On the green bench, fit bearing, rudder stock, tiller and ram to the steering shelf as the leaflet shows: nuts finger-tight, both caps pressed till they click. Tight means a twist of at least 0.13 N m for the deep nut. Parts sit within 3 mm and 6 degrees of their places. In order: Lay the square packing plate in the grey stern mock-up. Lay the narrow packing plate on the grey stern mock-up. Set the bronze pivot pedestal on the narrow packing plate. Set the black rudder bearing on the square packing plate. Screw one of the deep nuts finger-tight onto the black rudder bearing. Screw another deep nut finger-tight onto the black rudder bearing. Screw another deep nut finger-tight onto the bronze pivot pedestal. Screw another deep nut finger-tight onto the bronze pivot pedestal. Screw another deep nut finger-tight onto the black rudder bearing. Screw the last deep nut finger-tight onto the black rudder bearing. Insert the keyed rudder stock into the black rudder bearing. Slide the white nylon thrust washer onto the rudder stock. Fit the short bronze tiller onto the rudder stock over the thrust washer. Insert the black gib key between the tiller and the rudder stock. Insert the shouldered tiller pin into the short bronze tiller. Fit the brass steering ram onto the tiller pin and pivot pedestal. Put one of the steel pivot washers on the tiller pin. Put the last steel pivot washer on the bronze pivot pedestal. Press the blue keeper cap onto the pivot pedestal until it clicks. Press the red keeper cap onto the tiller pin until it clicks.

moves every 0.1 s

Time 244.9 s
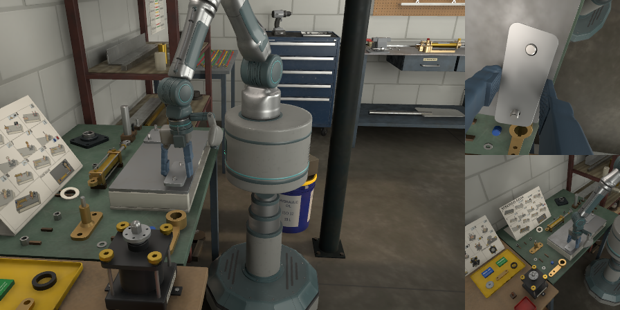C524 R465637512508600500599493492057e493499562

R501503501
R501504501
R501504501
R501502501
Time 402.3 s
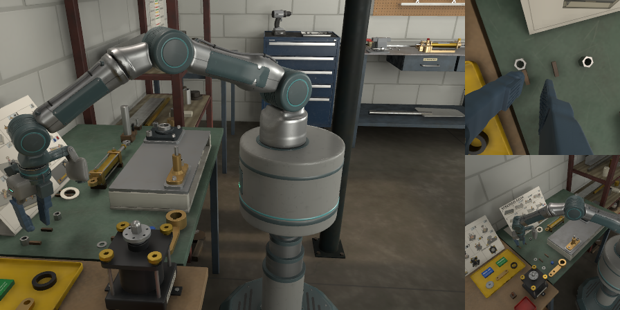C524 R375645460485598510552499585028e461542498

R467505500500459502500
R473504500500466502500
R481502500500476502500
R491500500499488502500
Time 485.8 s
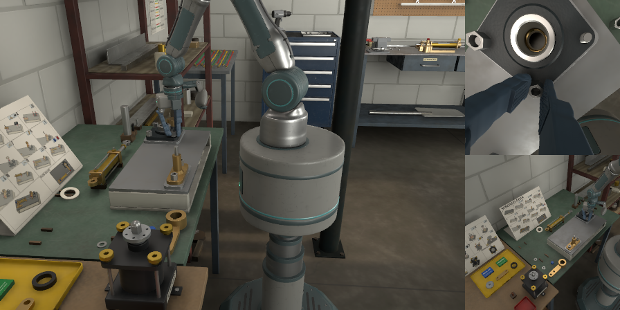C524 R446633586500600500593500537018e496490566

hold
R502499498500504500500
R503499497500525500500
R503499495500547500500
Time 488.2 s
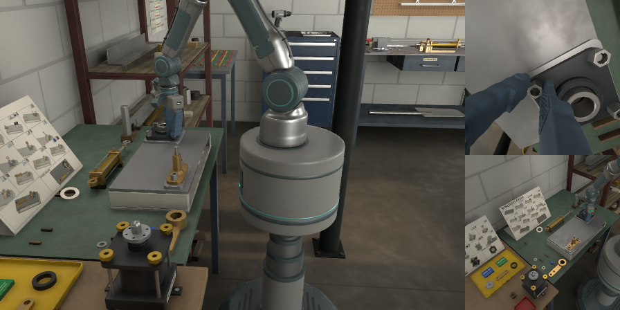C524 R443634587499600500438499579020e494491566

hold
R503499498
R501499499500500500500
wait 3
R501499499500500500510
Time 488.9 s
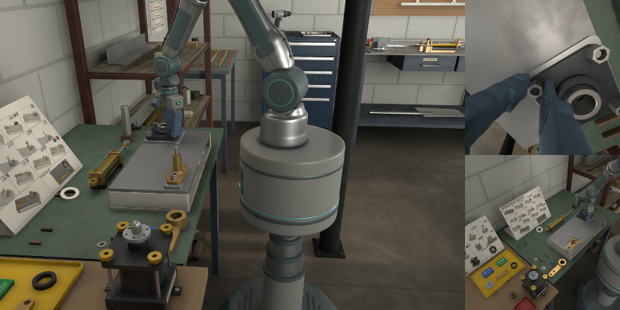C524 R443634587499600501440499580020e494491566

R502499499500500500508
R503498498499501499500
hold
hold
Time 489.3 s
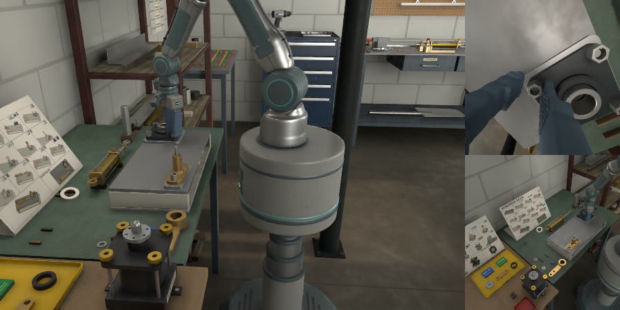C524 R443633587500600500440500580028e494491566

hold
R503484499
R503470503500498499500
R508470517500491500500
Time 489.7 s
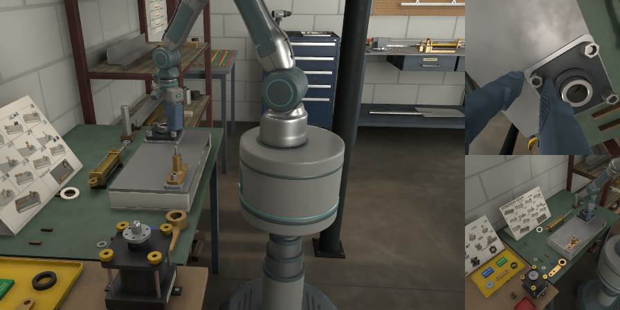C524 R444626588500600500438500578028e499488565

R512482535500483500500
R514490547500478500500
R516494550500476500500
R518499549500475500500
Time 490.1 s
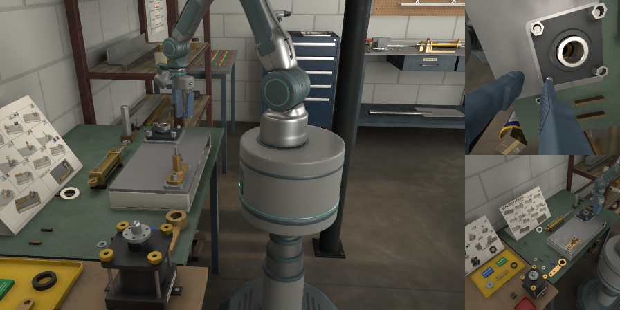C524 R450622608500600499416501554028e504488571

R518506547500476500500
R515521540501480500500
R511535532501484500500
R508544521501489500500
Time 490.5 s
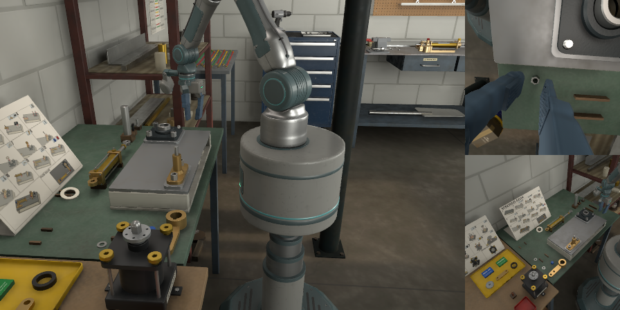C524 R456633625501600499404501528028e501493584

R506546513501493500500
R504538508501495500500
R503527505501497501500
R502513502
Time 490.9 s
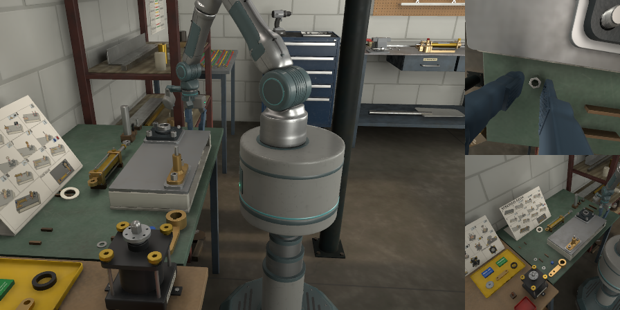C524 R457648629501600499403501522028e493502594

hold
R501499499501500500500
hold
hold
hold
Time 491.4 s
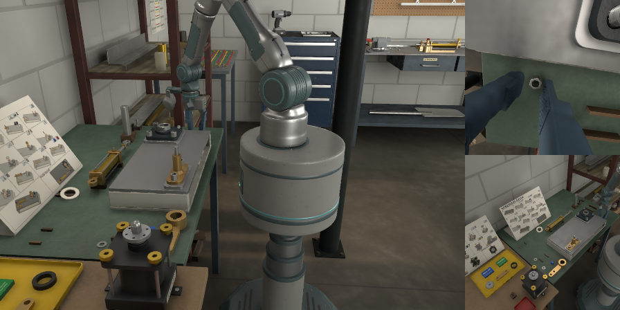C524 R457649629500600500402500522028e493503594

hold
R500498499
R500498498
hold
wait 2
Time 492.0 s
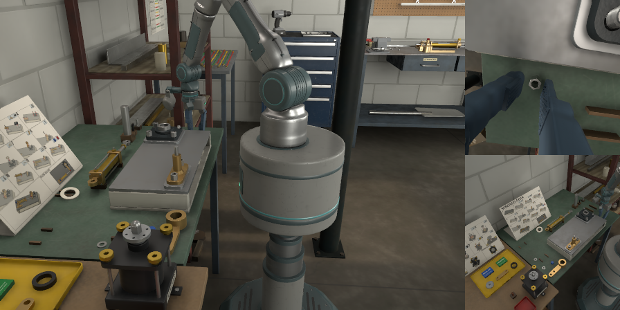C524 R457649628500600500402500522028e493503594

R503504502500502500500
R504508504500504500500
R503508502
R502506500
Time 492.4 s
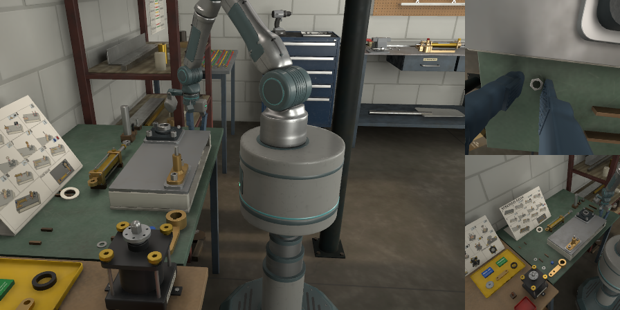C524 R458652630500600500403501526028e492505596

R501507499
R501509499
R501510499
R502513499
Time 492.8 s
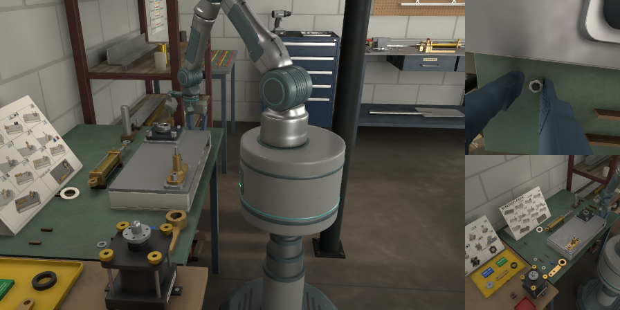C524 R458655630500600500403500526028e491506597

R501513499
R501504499
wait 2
R501500498500500500472
hold
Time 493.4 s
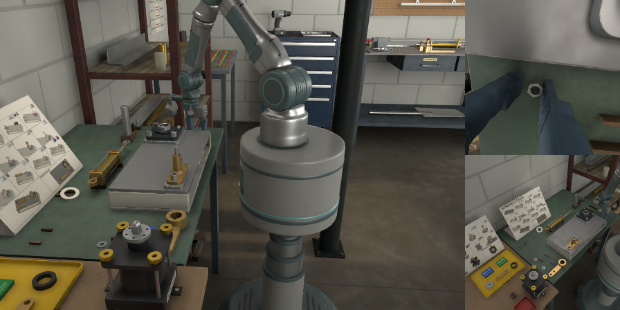C524 R458657630500600500403500526028e489508599

hold
hold
hold
hold
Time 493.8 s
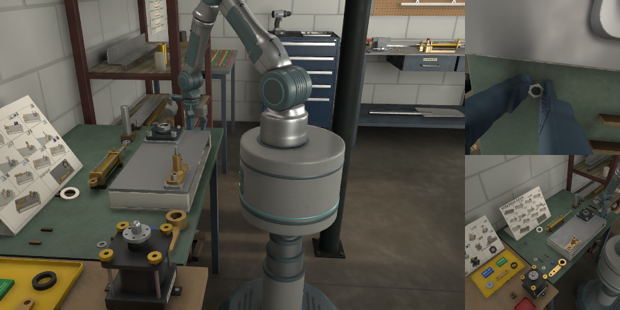C524 R458657630500600500403500526018e489508599

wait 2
R501493498
R501483497500497500500
R500465494500484500500
R499451489500471500500
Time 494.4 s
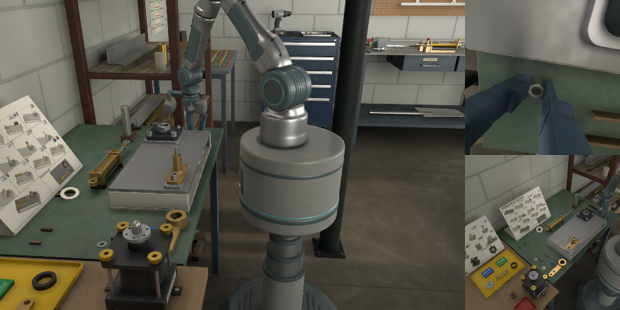C524 R458650629500600500401500516018e493503595

R498444486499463500500
R497443486499459500500
R497443487499458500500
R497446486499458500500
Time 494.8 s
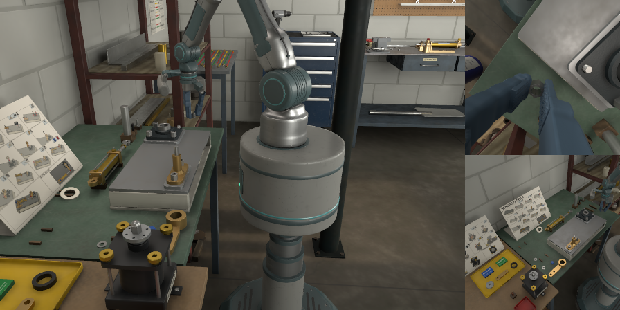C524 R456626623500600501410500457018e504490580

R497458485499457500500
R497472484499456499500
R496485484499455499500
R496493485499455500500
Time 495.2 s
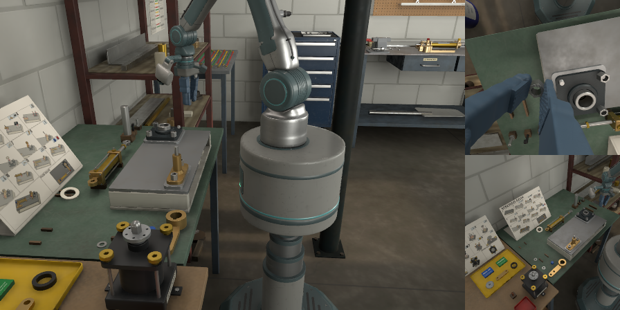C524 R454613617500600501455501410018e510485572

R497499484499455500500
R498502484499455500500
R498506484499455500500
R497510484499455501500
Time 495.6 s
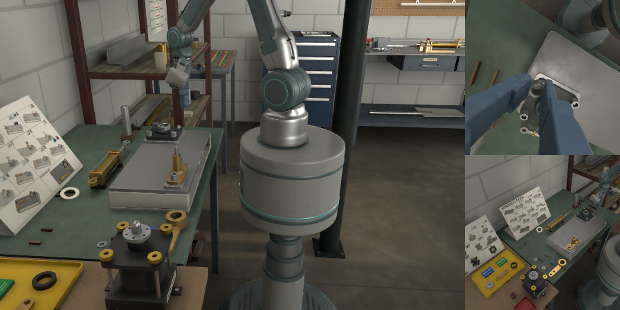C524 R453614610501600500523500403018e510485570

R497516484499455501500
R498521484500455500500
R497523485500455500500
R497523485499457501500
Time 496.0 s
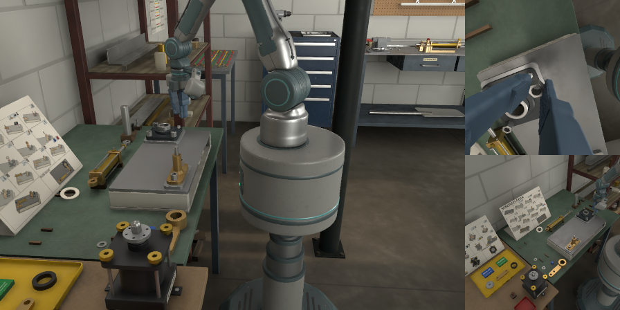C524 R451623604501600500579500439018e504487570

R498519488499465501500
R499513491500475501500
R501506494500487500500
R502501497500496500500
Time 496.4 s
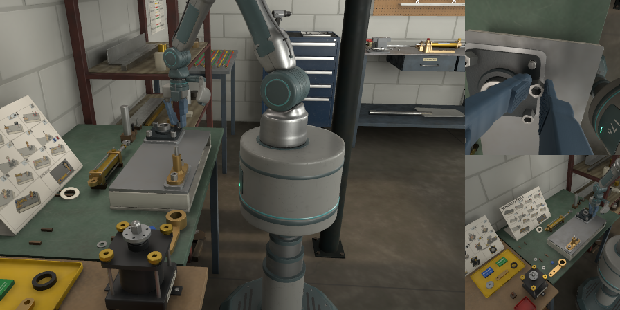C524 R450630600500600500596500474018e500489571

hold
hold
R498499508
R495500515
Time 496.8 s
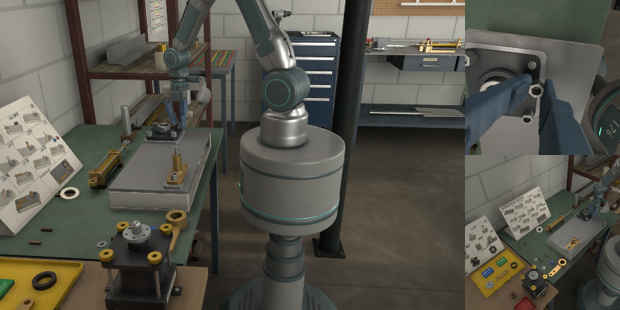C524 R450630601500600500597500475018e500490572

R495501516
R497501513501500500500
R499500507
R500499502
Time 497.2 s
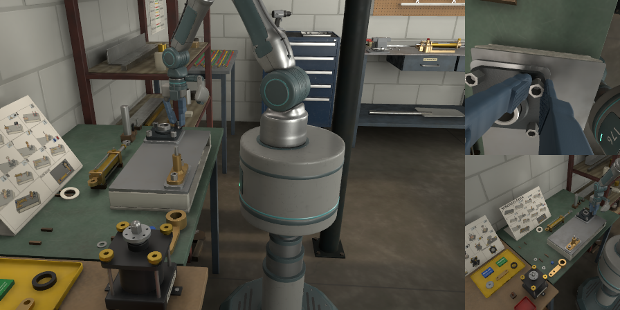C524 R448631607500600500597500475018e498491575

hold
hold
R501500499
R501502499500499500500
R501503499
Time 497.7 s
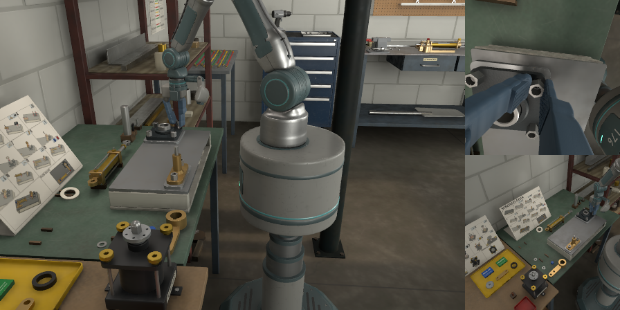C524 R448631607500600500597500475018e497492576

R501504499
R501503499
R501499499
hold
hold
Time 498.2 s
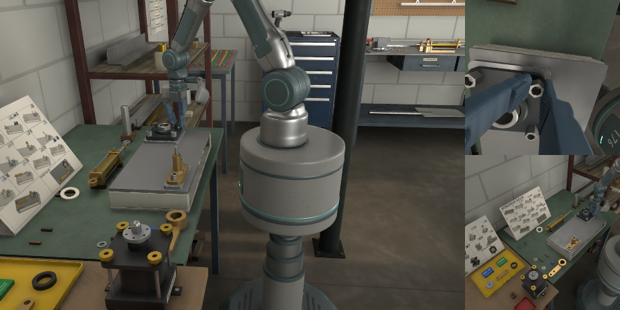C524 R448632607500600500597500476018e497492576

hold
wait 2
R499500498501524500500
R497501497501549500500
R497501496501557500500
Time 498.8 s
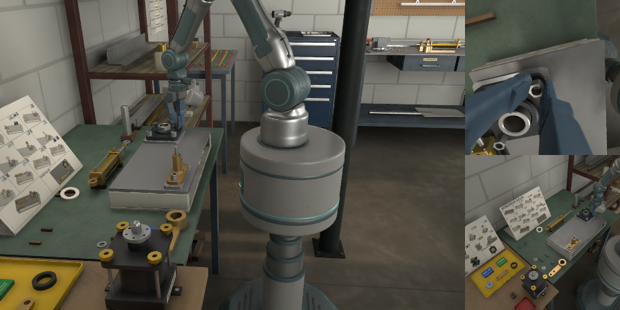C524 R448632606501600500576500434018e497492576

R496501496501557500500
R497501496500557500500
R497501497500558500500
R498501499501558500500
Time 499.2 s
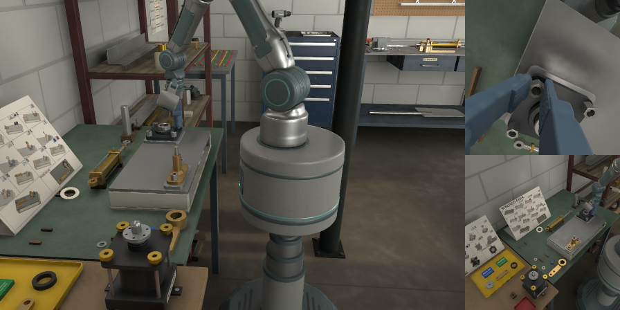C524 R446632606501600500499500400018e496492575

R498501500501557500500
R498501502501557500500
R498501502501558500500
R498501503501558500500
